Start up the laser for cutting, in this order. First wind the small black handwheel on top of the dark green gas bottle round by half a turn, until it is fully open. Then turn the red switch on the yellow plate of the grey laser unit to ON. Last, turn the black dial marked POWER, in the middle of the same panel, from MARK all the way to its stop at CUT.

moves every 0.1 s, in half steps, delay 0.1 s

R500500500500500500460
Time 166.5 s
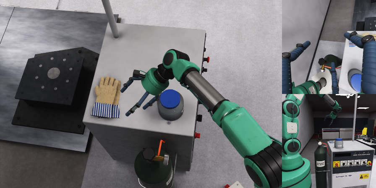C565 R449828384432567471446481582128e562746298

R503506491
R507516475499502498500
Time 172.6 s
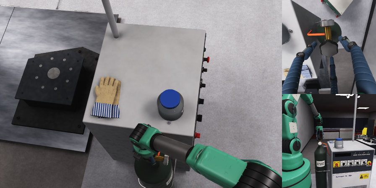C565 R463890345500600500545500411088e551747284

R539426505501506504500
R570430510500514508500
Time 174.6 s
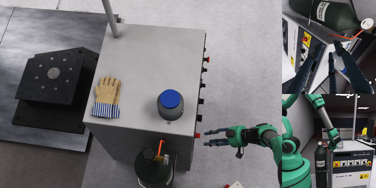C565 R538916368422561513457461419046e587760297

R539568525478518530500
R535566525477516528500
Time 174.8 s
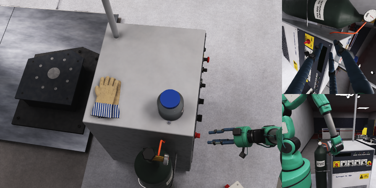C565 R543924371416552514456449426046e594768312

R531566524479514526500
R526564523479512526500
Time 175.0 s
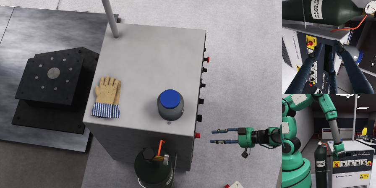C565 R547932374411543515459438433046e601778325

R524564522479512526500
R522572524475510529500
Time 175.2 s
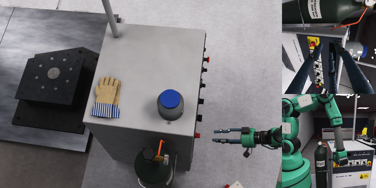C565 R550937376409537515461431439046e608789335

R520586529471510534500
R513600534468510537500
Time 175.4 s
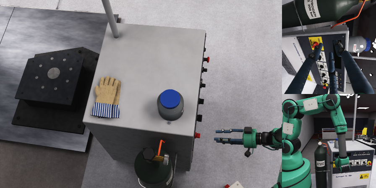C565 R553946379405527516469420449046e614801345

R498606534470508537500
R482608535473506534500
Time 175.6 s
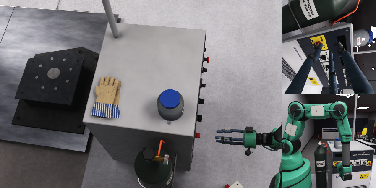C565 R555956383403516516479411459046e620817355

R454600535479504526500
R432578530484504516500
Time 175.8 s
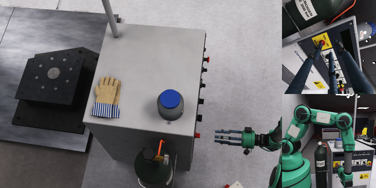C565 R553966386401506516489406468046e622834363

R425544521
R431514515
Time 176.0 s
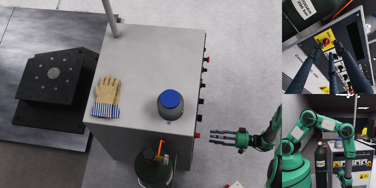C565 R546976390401500516496403474046e616848369

R439504513
R449500510
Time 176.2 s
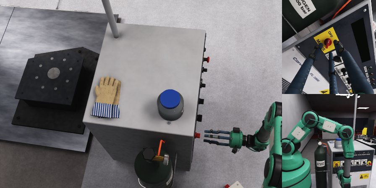C565 R538978391401500517496403475046e610850372

R466498504
R478498505500500500500
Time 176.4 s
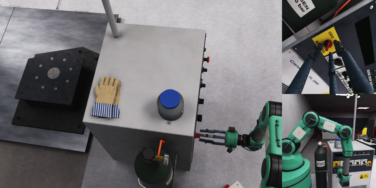C565 R533978392401500517495403475046e604850373

hold
R496498501
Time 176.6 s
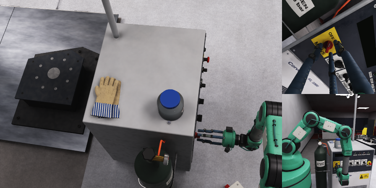C565 R530978393401500517495403475046e602850373

hold
hold
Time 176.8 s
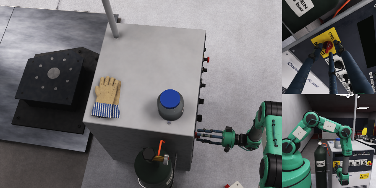C565 R530978393401500517495403475046e602850373

hold
hold
hold
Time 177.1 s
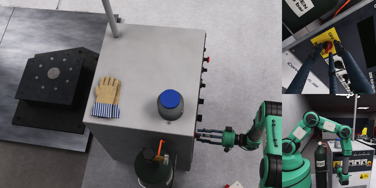C565 R530978393401500517495403475046e602850373

R500500500500500500466
hold
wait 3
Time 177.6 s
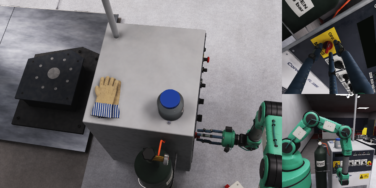C565 R530978393401500517495403475046e602850373

hold
hold
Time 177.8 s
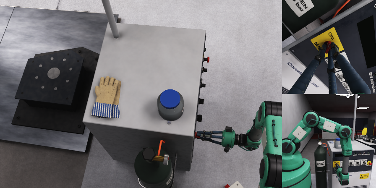C565 R530978393401500517495403475019e602850373

hold
R500498500496500501500
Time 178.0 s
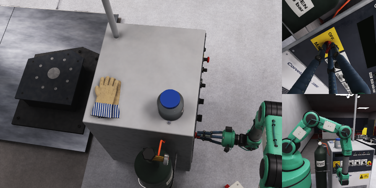C565 R530978393401500517495403475019e602850373

R500500500476500505490
R501500502454500508500
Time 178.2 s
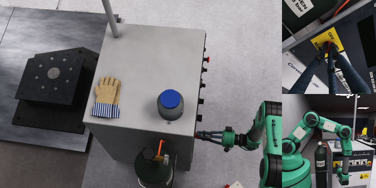C565 R530978393401500517496402478019e602850373

R501500502432500511500
R501502502416500514500
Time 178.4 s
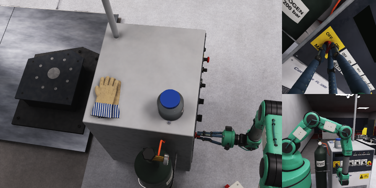C565 R530978393401500517500400499019e602850374

R501502502409500516500
R500502500409500516500
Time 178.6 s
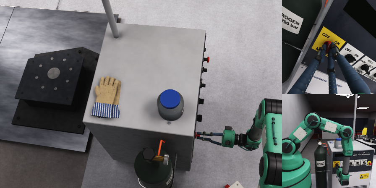C565 R530978393401500517506406533019e602850376

R500502500409500516500
R500502500412500515500
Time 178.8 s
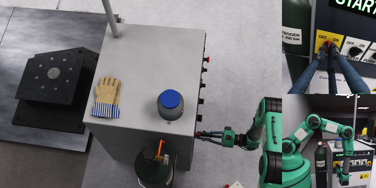C565 R530979393401500517511423563019e602851378

R500502500424500513500
R500500500438500511500
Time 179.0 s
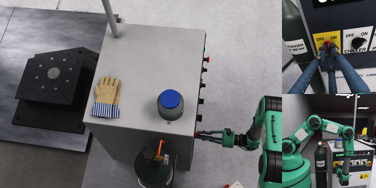C565 R530979393401500517515449584019e603851380

R500500500456500507500
R500500500472500505500
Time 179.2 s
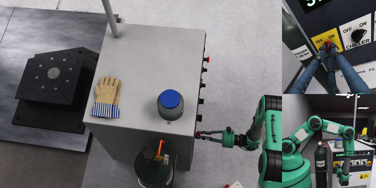C565 R530979393401500517516468593019e603851381

R501500502486500502500
R501500502494500500525
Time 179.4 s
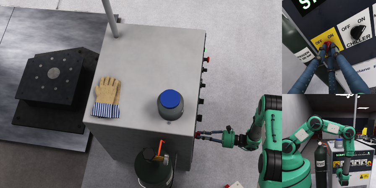C565 R530979393401500517517475595019e603852381

hold
hold
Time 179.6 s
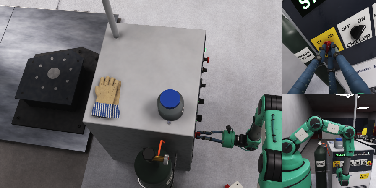C565 R530979393401500517517476596019e603851381

hold
R499500498496500501500
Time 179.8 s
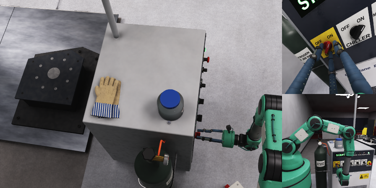C565 R530979393401500517517477596044e603851382

hold
hold
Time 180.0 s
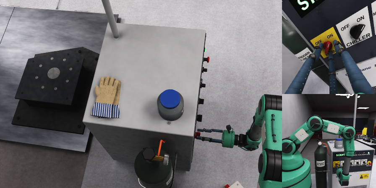C565 R530979393401500517517478596044e603851382

R500498500
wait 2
R504500499
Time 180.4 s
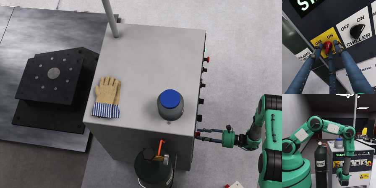C565 R530979393401500517517478596044e603851382

R522500495
R541500498
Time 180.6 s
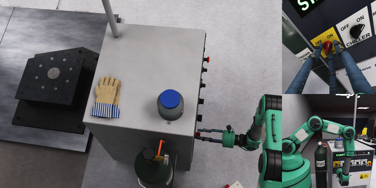C565 R531979393401500517517478596044e603851382

R558498518498500501500
R566496542496500501500
